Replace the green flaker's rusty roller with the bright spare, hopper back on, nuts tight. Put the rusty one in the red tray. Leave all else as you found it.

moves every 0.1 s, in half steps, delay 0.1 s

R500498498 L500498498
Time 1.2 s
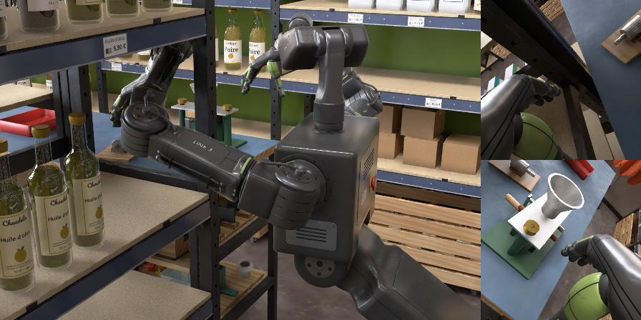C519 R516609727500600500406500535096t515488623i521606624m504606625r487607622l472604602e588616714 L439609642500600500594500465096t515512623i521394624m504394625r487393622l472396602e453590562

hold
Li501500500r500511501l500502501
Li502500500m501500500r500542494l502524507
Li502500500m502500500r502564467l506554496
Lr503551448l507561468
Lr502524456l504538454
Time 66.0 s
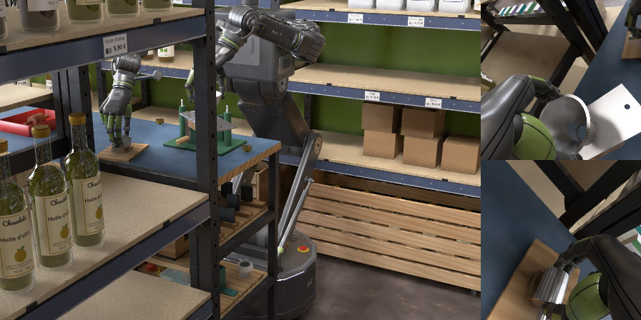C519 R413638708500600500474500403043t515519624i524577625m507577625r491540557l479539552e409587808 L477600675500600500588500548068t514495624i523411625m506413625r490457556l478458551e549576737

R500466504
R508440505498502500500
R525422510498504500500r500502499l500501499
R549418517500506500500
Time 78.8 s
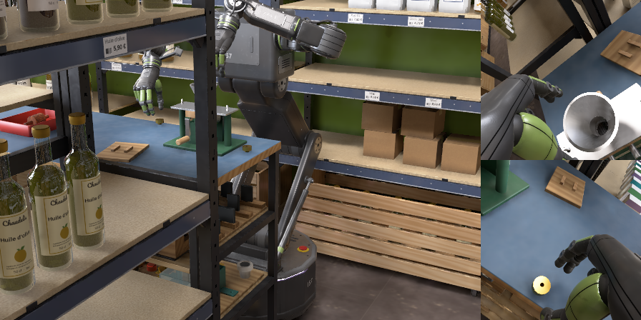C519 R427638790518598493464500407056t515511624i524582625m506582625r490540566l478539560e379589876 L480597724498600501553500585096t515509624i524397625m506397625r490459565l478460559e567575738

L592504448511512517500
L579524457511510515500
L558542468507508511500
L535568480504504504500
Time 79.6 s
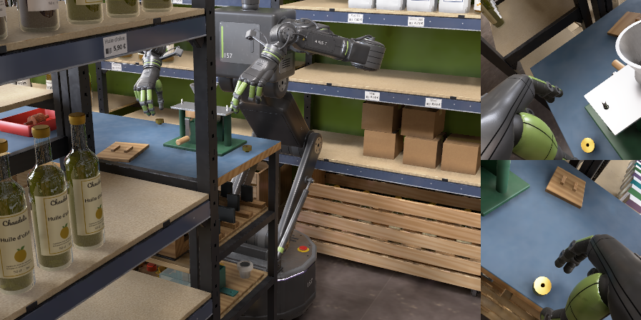C519 R428638789518598493464500407056t515511624i524582625m506582625r490540566l478539560e379588876 L503620711485598513562499578096t515509624i524397625m506397625r490459566l479460559e597589750

L500584504
L500562504
L500540504
L500518502
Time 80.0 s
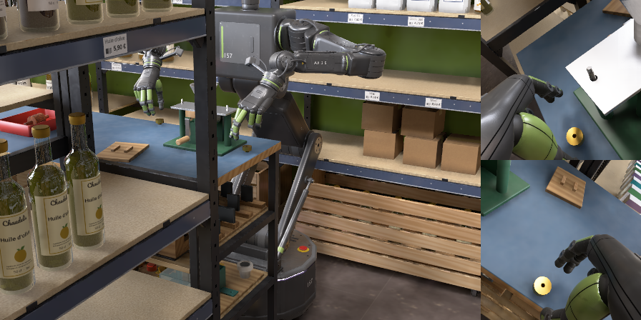C519 R428638789518598493464500407056t515511624i524582625m506582625r490540566l478539560e379588876 L503636711485598513562499578096t515509624i524397625m506397625r490459566l479460559e598593751

hold
L500498502
hold
R502500500t500505500i500495500m500495500 L500500502t500490500i500507500m500509500
R506504496 L502504502t500487500i500510500m500513500
R512512495t500505500i500495500m500495500 L504512502t500488500i500510499m500513500
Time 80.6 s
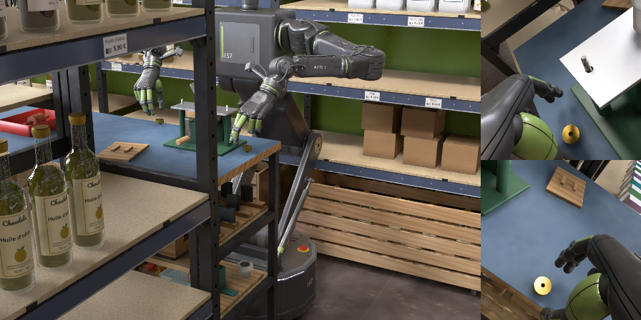C519 R428638789518598493463500407052t515513624i524580626m506580625r490540566l478539560e379588875 L503638711485598513562500578087t515504625i524402626m506402625r490459566l479460559e598594751

R515516493498498500500t500504500i500495500m500495500 L506518502t500488500i500510499m500512500
R513520493t500504500i500495500m500495500 L504522504498500500500t500487500i500511500m500512500
R508522497i500495500m500495500 L502520504t500487500i500513500m500512500
R504522500t500504500i500495500m500495500 L500516502t500489500i500513500m500512500
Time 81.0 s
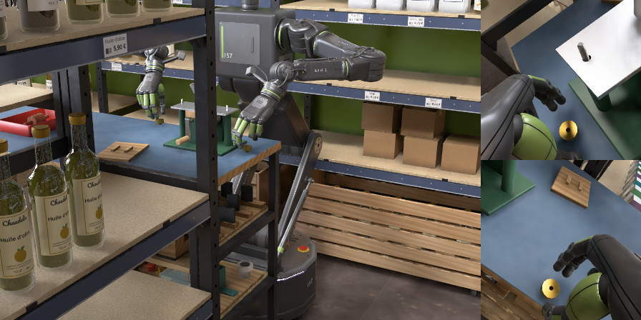C519 R431642787519598493464500407040t515519624i524574625m506574625r490540566l479539560e379591872 L503643712485598512562500578056t515488624i524416625m506418625r490459566l479460559e598595752

R502518502t500504500i500495500m500495500 L500512502t500491500i500512500m500512500
R500510502t500504500i500495500m500495500 L500508502t500491500i500512500m500512500
R500504502t500504500i500495500m500495500 Lt500491500i500512500m500511500
Rt500504500i500495500m500495500 Lt500490500i500505500m500505500
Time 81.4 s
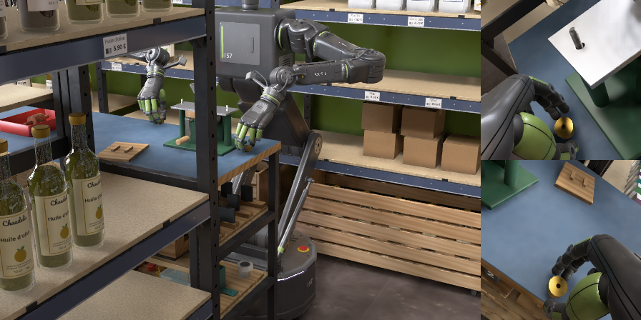C519 R431646787519598493464500407030t515523624i524568626m506568625r490540566l479539560e379593871 L503646712485598512562500578029t515476624i524432625m506433625r490459566l479460559e598596752

Rt499504500i500494500m500495500 Lt500497500i500505500m500504500
Rt499504500i500494500m500495500 Lt500497499i500502500m500503499
Rt499500500i500494500m500499500 Lt501491497i499505498m500507497r500500498l500500498
Rt501506499i500498499m500498499 Lt501482494i499508497m499510496r500500497
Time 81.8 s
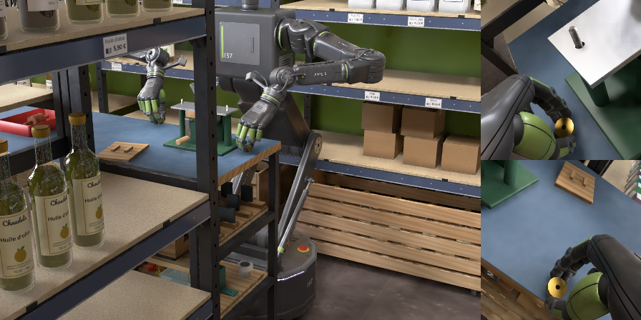C519 R431646787519598493464500407023t515525625i524563626m506563626r490540566l478539560e379593871 L503645712485598512562500578022t515473625i524437626m506436626r490459566l479460559e598596752

Rt502514496i499495497m500495497r500500497l500500498 Ll500500497
Rt503522493i498492496m499491496l501500497 Lt501487497i499505499m500508497r500500497
Rr500500497 Lr500500497l501499498
Rt502519494i498490497m499490496r500500497l501501497 L502498502i499506499l501499498
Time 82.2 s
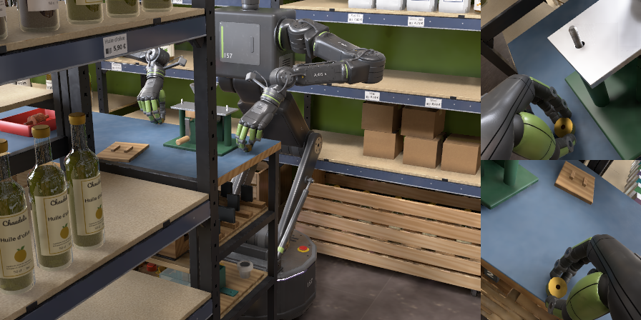C519 R431646787519598493464500407020t515528624i524562625m506563625r490540564l479539557e379593871 L503646711485598512562500578019t515472624i524438625m506437625r490459562l479460556e598596752

Rr500500497 L500498502t500487497r500500497l500499498
Ri499489497r500500497l501500498
Rr500500497l500500498 Li499505498r499500497l500500498
hold
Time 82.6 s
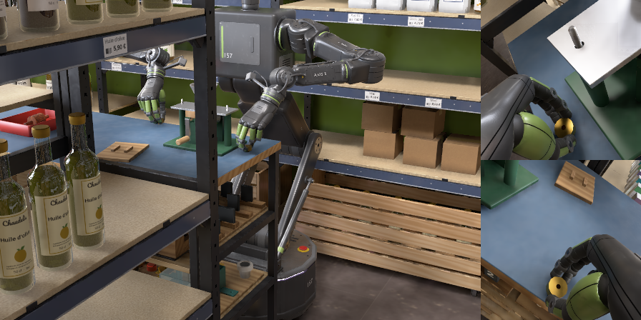C519 R431646787519598493464500407020t515528624i524562625m506562625r490540560l479540555e379593871 L503646712485598512562500578019t515472624i524439625m507437625r491459559l479459554e598596752

Rr500501497l500500498 Lm499508497r500499498l500499498
L500496502
R502482496l500501498 L500486502e500490498
R503462490 L500472502t501487496r499499499l500500499
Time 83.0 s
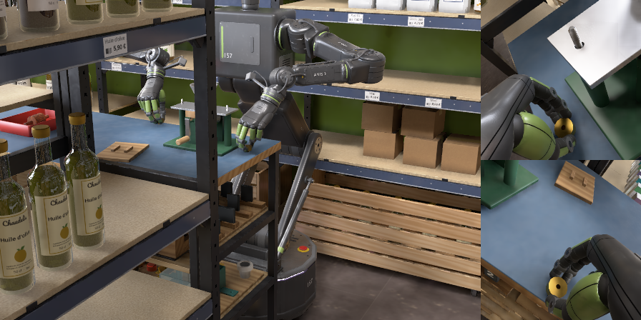C519 R431645787519598493464500407020t515528624i524562625m506562625r490541557l479540552e379592871 L503645712485598512562500578019t515472624i524438625m506437625r490459557l478458552e598595752

R510446469r499501499 L502450502
R518438445e501474430 L502434502
R525434430 L500422500t501486496r500499499
R528432422r500502499l500501499 L500416502t501484495i499506498m500509496
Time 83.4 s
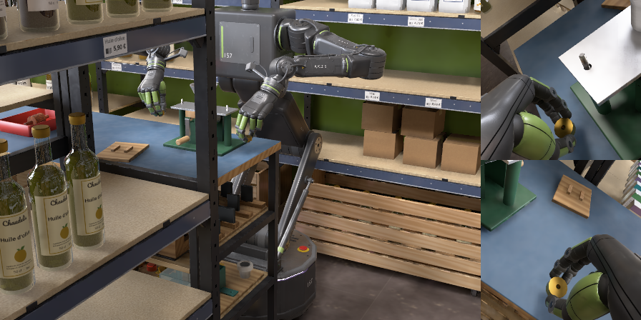C519 R433634778519598493464500407020t515528624i524562625m506562625r490542556l478541551e380587858 L503634711485598512562500578019t515472624i524438625m506437625r490458556l478458551e598591751

R530430420 L500412504t502482495i499507498m500511496
R528432422 L498416504t502481495i499508498
R528432422 L489428507e483476487
R530432420 L479442513t501482494m499511495
